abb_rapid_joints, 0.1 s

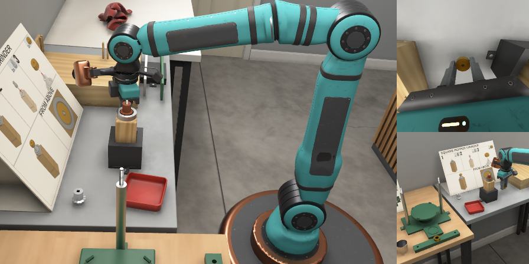R joints 12 -1 107 0 73 -25, 626 -116 48, 0 1 -100, -23 97 1, 31. Camera 643 882 724, -19 -79 -58, -98 15 12
MoveAbsJ [11.7,-1.0,107.4,0.4,73.4,-25.3], vmax, fine, tool0;
g_MoveTo 31.4;

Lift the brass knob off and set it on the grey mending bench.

MoveAbsJ [11.7,-0.4,109.8,0.4,70.4,-15.4], vmax, fine, tool0;
g_MoveTo 21.5;
